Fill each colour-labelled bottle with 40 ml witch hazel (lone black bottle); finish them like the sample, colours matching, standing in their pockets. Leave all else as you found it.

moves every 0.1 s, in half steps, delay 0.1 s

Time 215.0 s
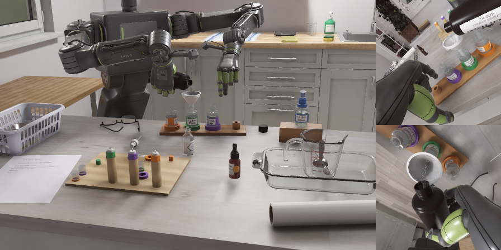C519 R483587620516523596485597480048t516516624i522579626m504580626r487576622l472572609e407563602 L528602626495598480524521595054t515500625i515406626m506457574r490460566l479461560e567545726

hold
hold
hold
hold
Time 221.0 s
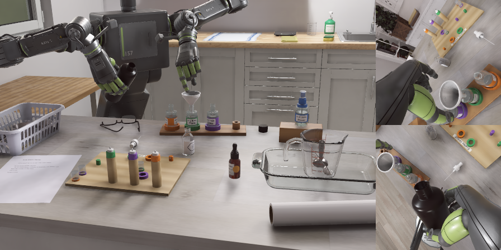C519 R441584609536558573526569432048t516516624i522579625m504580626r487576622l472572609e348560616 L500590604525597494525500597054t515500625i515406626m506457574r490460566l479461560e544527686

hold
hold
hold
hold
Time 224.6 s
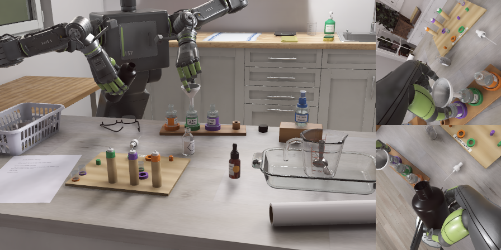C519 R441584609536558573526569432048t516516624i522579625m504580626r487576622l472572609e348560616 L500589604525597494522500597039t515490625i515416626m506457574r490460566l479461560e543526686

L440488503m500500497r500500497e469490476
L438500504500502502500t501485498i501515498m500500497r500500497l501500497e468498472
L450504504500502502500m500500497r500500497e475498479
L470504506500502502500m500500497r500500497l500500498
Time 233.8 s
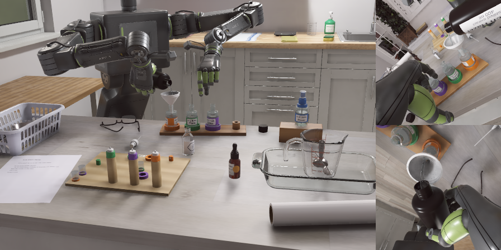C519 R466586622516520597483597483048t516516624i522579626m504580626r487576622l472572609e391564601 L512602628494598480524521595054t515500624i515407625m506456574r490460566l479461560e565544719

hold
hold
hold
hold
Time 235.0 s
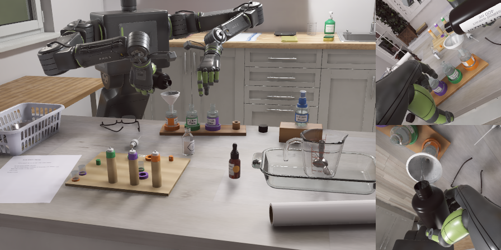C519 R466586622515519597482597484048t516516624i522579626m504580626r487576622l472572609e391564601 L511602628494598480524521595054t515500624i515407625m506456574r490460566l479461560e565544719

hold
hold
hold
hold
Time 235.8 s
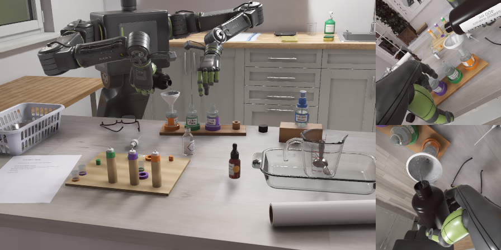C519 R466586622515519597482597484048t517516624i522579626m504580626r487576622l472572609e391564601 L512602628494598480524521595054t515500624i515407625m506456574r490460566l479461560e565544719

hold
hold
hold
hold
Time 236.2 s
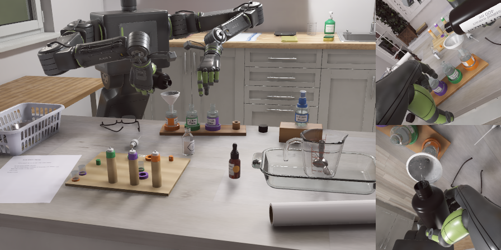C519 R466586622515519597482597484048t517516624i522579626m504580626r487576622l472572609e391564601 L512602628494598480524521595054t515500624i515407625m506456574r490460566l479461560e565544719

hold
hold
hold
hold
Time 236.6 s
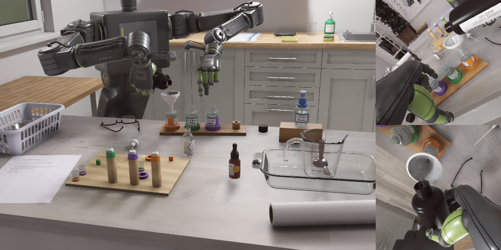C519 R466586622515519597482597484048t517516624i522579626m504580626r487576622l472572609e391564601 L512602628494598480524521595054t515500624i515407625m506456574r490460566l479461560e565544719

hold
hold
hold
R498498502
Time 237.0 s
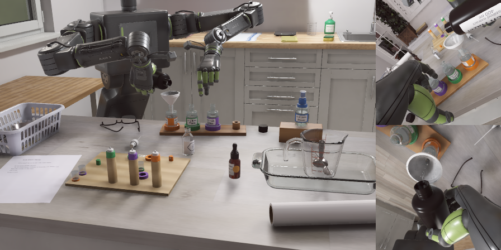C519 R466586622515519597482597484048t517516624i522579626m504580626r487576622l472572609e391564601 L512602628494598480524521595054t515500624i515407625m506456574r490460566l479461560e565544719

R498502502496500497500
R496506502491500491500
R497508504489500489500
R497508504486500488500e482492500
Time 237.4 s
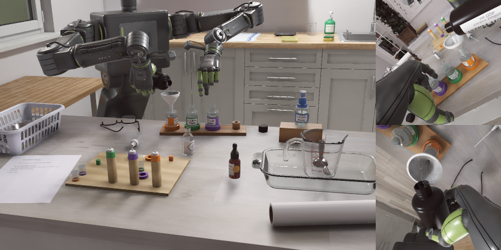C519 R466587622516522596485597481048t517516624i522579626m504580626r487576622l472572609e389565601 L512602628494598480524521595054t515500624i515407625m506456574r490460566l479461560e565544719

R498506502484500486500e482492500
R498504502484500486500 L500498502e498494496
R498502502491500491500
R498498502
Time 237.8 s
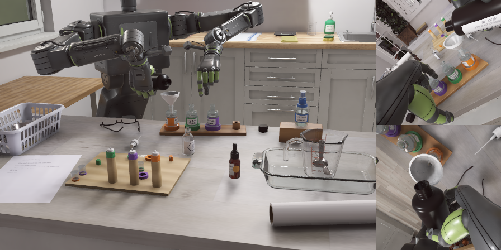C519 R466589622518529594493596471048t516516624i522579625m504580626r487576622l472572609e385564601 L511602628494598480524521595054t515500624i515407625m506456574r490460566l479461560e565543719

hold
hold
hold
hold
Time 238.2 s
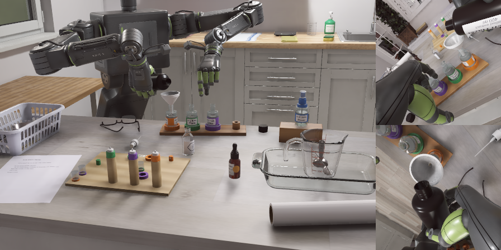C519 R466590622519531593495595469048t516516624i522579625m504580626r487576622l472572609e384564601 L512602627494598480524521595054t515500624i515407625m506456574r490460566l479461560e565543719

hold
hold
hold
hold
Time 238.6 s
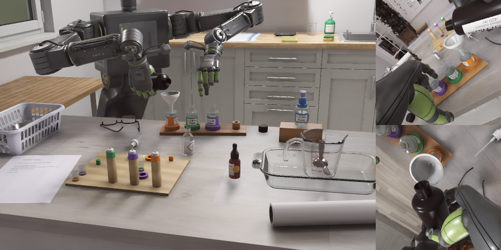C519 R466590622519531593495595469048t516516624i522579625m504580626r487576622l472572609e384564601 L512602628494598480524521595054t515500624i515407625m506456574r490460566l479461560e565543719

hold
hold
hold
hold
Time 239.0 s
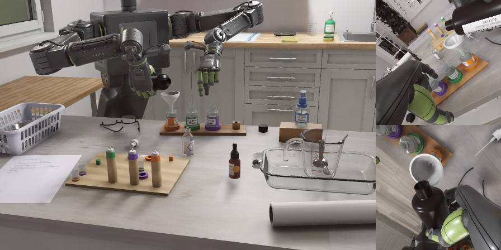C519 R466590622519531593495595469048t516516624i522579625m504580626r487576622l472572609e384564601 L512602628494598480524521595054t515500624i515407625m506456574r490460566l479461560e565543719

hold
hold
hold
hold
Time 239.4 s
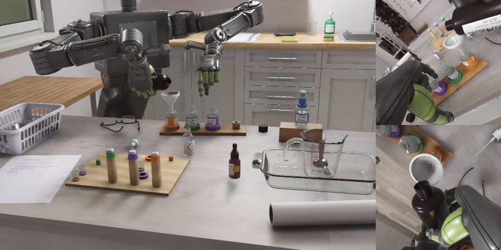C519 R466590622519531593495595469048t516516624i522579625m504580626r487576622l472572609e384564601 L512602628494598480524521595054t515500624i515407625m506456574r490460566l479461560e565543719

hold
hold
R492496499496500499500 L492490499502500498500
R485494494491500495500 L485482492503500496500
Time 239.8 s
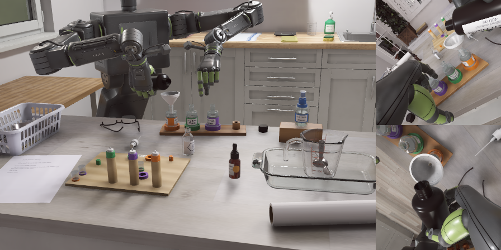C519 R466590622519531593495595469048t516516624i522579625m504580626r487576622l472572609e384564601 L512602628494598480524521595054t515500624i515407625m506456574r490460566l479461560e565543719

R470490488486500488500 L469468480503500490500
R457486481482500482500 L456458471504500485500
R448486474477500481500 L441458461508498483500
R444484473475500479500 L432462454508498481500e440446407
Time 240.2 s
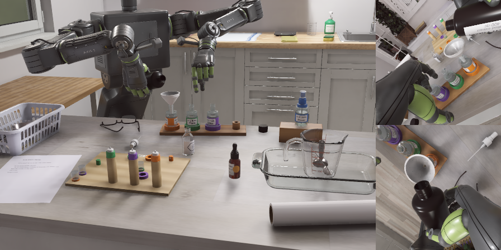C519 R461588619522539589503591459048t516516624i522579625m504580626r487576622l472572609e376563603 L506597623501598483525517595054t515500624i515407625m506456574r490460566l479461560e562537710

R442484473473500477500 L427470448509498479500e425446400
R445484475473500477500 L427480448509498479500e418456405
R449484476475500479500 L432486454508498481500
R457486479479500480500 L445492462506500485500
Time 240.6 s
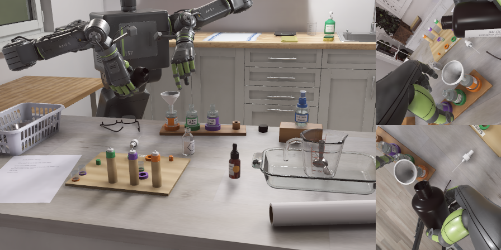C519 R450586613529551581516581444048t516516624i522579625m504580626r487576622l472572609e358561609 L494591614514598489525507597054t515500624i515407625m506456574r490460566l479461560e546526689

R472488487484500486500 L463496474503500490500
R485492496491500493500 L478498487501500494500
R494494499 L492498497
hold
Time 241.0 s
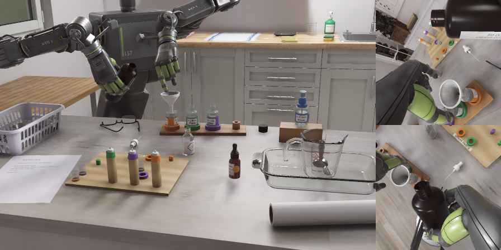C519 R441585609536558573526569433048t516516624i522579625m504580626r487576622l472572609e349560615 L483590606525597494525499597054t515500624i515407625m506456574r490460566l479461560e535524679

hold
L500498502
hold
hold
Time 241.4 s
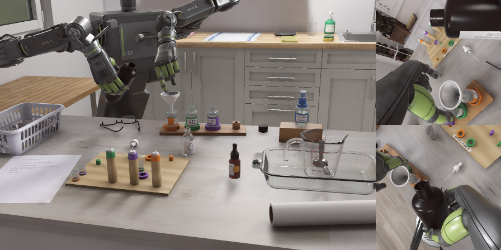C519 R441584608536558573526569433048t516516624i522579625m504580626r487576622l472572609e348560615 L483590605525597494525499597054t515500624i515407625m506456574r490460566l479461560e535524679

hold
hold
hold
hold
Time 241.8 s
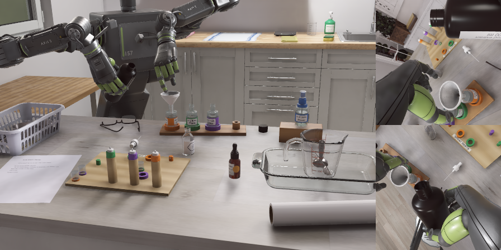C519 R441584608536558573526569433048t516516624i522579625m504580626r487576622l472572609e348560615 L483590605525597494525500597054t515500624i515407625m506456574r490460566l479461560e534524679

hold
hold
hold
hold
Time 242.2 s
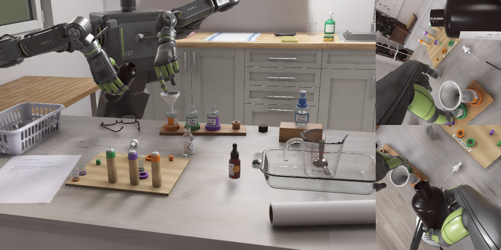C519 R441584608536558573526569433048t516516624i522579625m504580626r487576622l472572609e348560615 L483590605525597494525500597054t515500624i515407625m506456574r490460566l479461560e535524679

hold
hold
hold
hold
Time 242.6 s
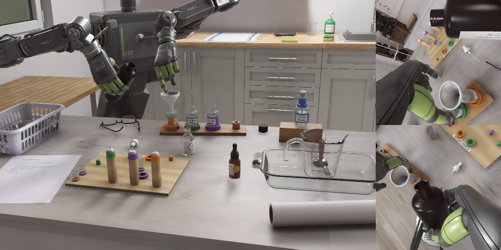C519 R441584608536558573526569433048t516516624i522579625m504580626r487576622l472572609e348560615 L483590605525597494525500597054t515500624i515407625m506456574r490460566l479461560e535524679

hold
hold
hold
hold
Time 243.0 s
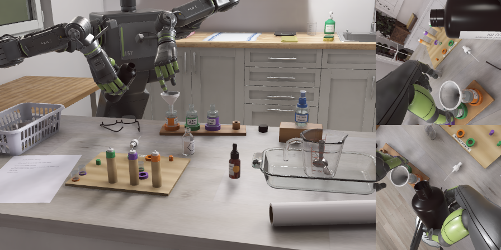C519 R441584608536558573526569433048t516516624i522579625m504580626r487576622l472572609e348560615 L483590605525597494525500597054t515500624i515407625m506456574r490460566l479461560e535524679

hold
hold
hold
L501510506
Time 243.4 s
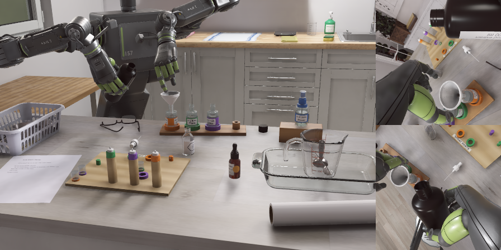C519 R441584608536558573526569433048t516516624i522579625m504580626r487576622l472572609e348560615 L483590605525597494525500597054t515500624i515407625m506456574r490460566l479461560e535524679

L501522506
L503528506
L500528504
L500516504e495504495
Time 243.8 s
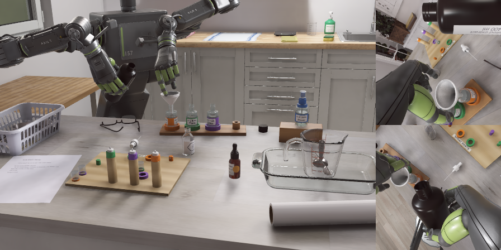C519 R441584608536558573526569433048t516516624i522579625m504580626r487576622l472572609e348560615 L483594606525597494525499597054t515500624i515407625m506456574r490460566l479461560e535526678

hold
R500496504
hold
hold
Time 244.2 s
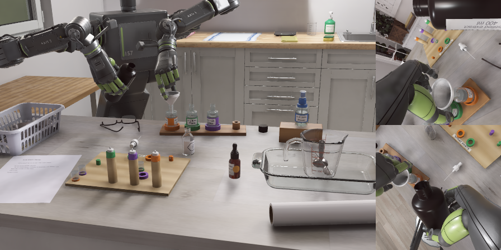C519 R441584608536558573526569433048t516516624i522579625m504580626r487576622l472572609e348560615 L483596606525597494525499597054t515500624i515407625m506456574r490460566l479461560e535527678

hold
hold
L502498504
hold
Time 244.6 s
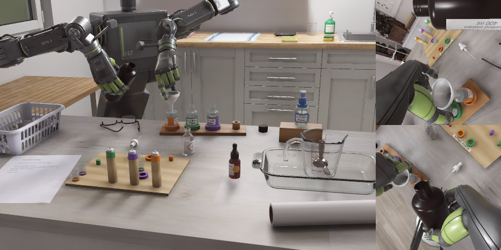C519 R441584608536558573526569433048t516516624i522579625m504580626r487576622l472572609e348560615 L483596606525597494525500597054t515500624i515407625m506456574r490460566l479461560e535527678

hold
hold
hold
hold
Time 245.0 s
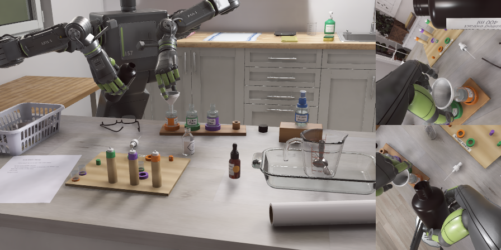C519 R441584608536558573526569433048t516516624i522579625m504580626r487576622l472572609e348560615 L483596606525597494525500597054t515500624i515407625m506456574r490460566l479461560e535527678

hold
hold
Lt500495500i500506500
L500496502498498500500
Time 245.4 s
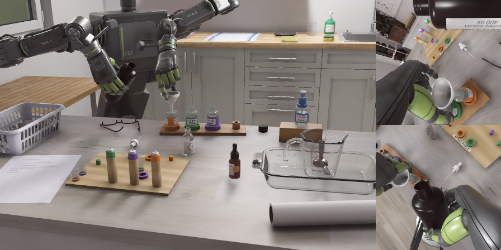C519 R441584608536558573526569433048t516516624i522579625m504580626r487576622l472572609e348560615 L483596606525597494525500597054t515500624i515407625m506456574r490460566l479461560e535527678

Li500506500
Lt500496500i500506500
L500498504500498500500t500496500i500506500
Lt500496500i500506500
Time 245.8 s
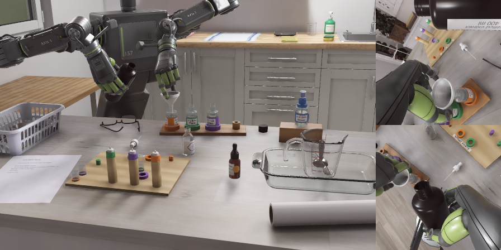C519 R441584608536558573526569433048t516516624i522579625m504580626r487576622l472572609e348560615 L483596606525597494524500597045t515495624i515414625m506456574r490460566l479461560e535527678

Lt500496500i500506500
L500496502t500501500i500501500
L500486502t500495500i501505500l500500499
R502498504 L502474504t500489500i501510500m500500497r500500497l500500497
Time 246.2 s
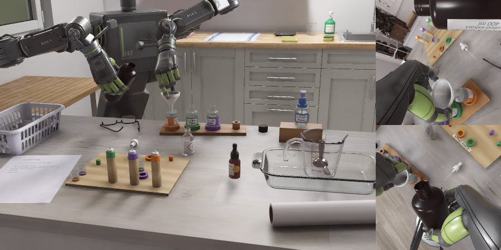C519 R441584608536558573526569433048t516516624i522579625m504580626r487576622l472572609e348560615 L483596606525597494524500597040t515493624i515419625m506456574r490460566l479461560e535526678

R514498502 L504456503500498500500t500484499i501514499
R530496500 L506444503t501485499m500500497r500500497l501500497
R554496499 L520450502t501484499i501515498m500500497r500500497l501499497
R574498497 L536462500i502516498m500500497r500500497
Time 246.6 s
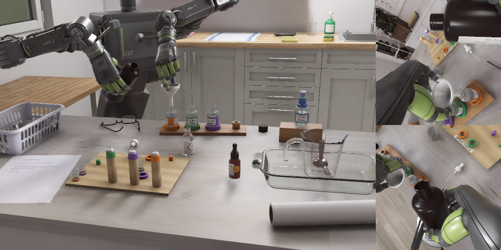C519 R443584608536558573526569433048t516516624i522579625m504580626r487576622l472572609e351560613 L483589606525597494523500597038t515491624i515420626m506456571r490460563l479461557e535523680

R586498498498500498500 L562468494m500500497r500500497l500500498
R590496497 L582470492m500500497r500500497l500500498e534500534
R588496497 L594476493e539504540
R580496496 L598482492498502500500m500500497r500499498l500499498e541514537
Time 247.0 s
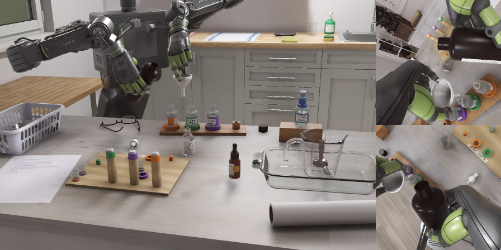C519 R462584607536558573526569432048t516516624i522579625m504580626r487576622l472572609e367562605 L496581604525597494523500597038t515491625i515420626m506456567r491460559l479460554e541522686

R558496499 L598498492e540526531
R536498500 L596514490e535532526
R516498502 L584530492500500502500m500499498r499499499l500499499e528534519
L570540493
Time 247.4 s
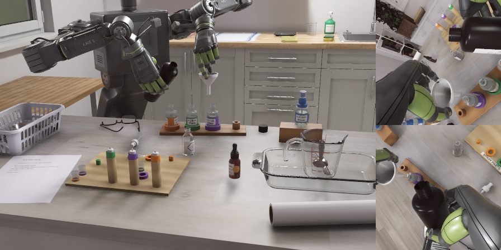C519 R475584606536558573526569432048t516516624i522579625m504580626r487576622l472572609e379562602 L515580602524597493524501597038t515491625i515420626m506456565r491459558l479459552e549526694

R498496502 L562550494
L560558495498500500500i501515498r500499499
L556560495
L548554496
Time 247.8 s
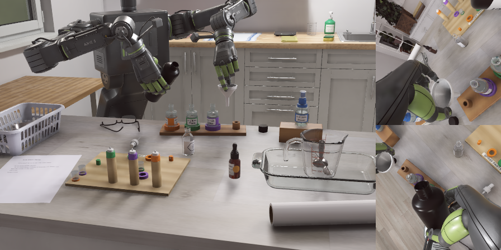C519 R476584605536558573526569432048t516516624i522579625m504580626r487576622l472572609e380562602 L530590600523597493524501597038t515491625i515420626m506455563r490458557l478458551e554535696

L532540500
L518524502
L506510501
L502500502500502500500
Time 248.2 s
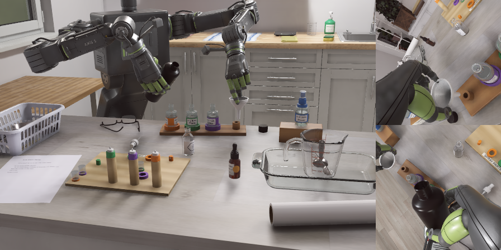C519 R476584605536558573526569432048t516516624i522579625m504580626r487576622l472572609e380562602 L539601599523597493524501597038t515491625i515420626m506455563r490458556l478458551e557541697

hold
hold
hold
hold
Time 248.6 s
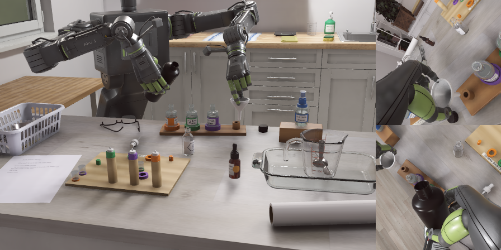C519 R476584605536558573526569432048t516516624i522579625m504580626r487576622l472572609e380562602 L540601599523597493525501597038t515491625i515420626m506455563r490458556l478458551e557541697

L496498502t502485499r500499499
L494498503
hold
hold
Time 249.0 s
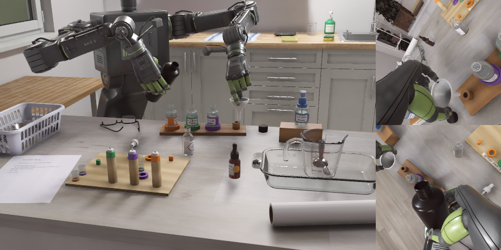C519 R476584605536558573526569432048t516516624i522579625m504580626r487576622l472572609e380562602 L540601599523597493525501597038t516491625i515420626m506455563r490457556l478458551e557541697

hold
L496496500502500500500
L494492501504500498500
L492492501506500497500
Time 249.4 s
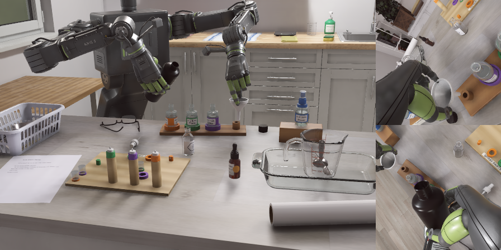C519 R476584605536558573526569432048t516516624i522579625m504580626r487576622l472572609e380562602 L539601599523597493525501597038t516491625i515420626m506455563r490457556l478458551e556541697

L492492501506500497500
hold
hold
hold
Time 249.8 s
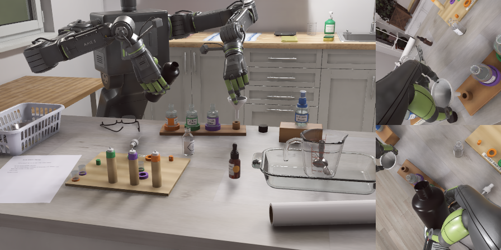C519 R476584605536558573526569432048t516516624i522579625m504580626r487576622l472572609e380562602 L538600599525597497525497597038t516491625i515420626m506455563r490457556l478458551e555540695

hold
hold
L500498502
hold
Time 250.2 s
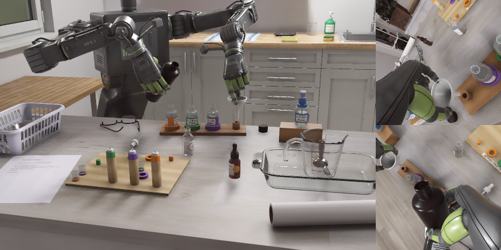C519 R476584605536558573526569432048t516516624i522579625m504580626r487576622l472572609e380562602 L538600599525597497525497597038t516491625i515420626m506455563r490457556l478458551e555540695

hold
hold
L497500506e498494498
L495502509
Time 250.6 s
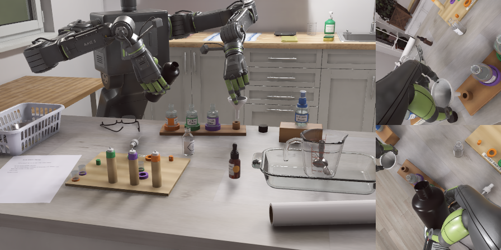C519 R476584605536558573526569432048t516516624i522579625m504580626r487576622l472572609e380562602 L538600599525597497525497597038t516491625i515420626m506455563r490457556l478458551e555540695

L491504509
L491504509
L495502507
L499502504
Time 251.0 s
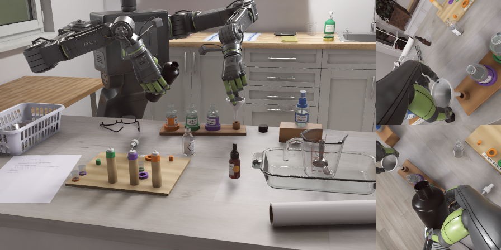C519 R476584605536558573526569432048t516516624i522579625m504580626r487576622l472572609e380562602 L537601600525597497525497597038t516491625i515420626m506455563r490457556l478458551e555539695

L500502504
L500504504
L498506502
L498508502
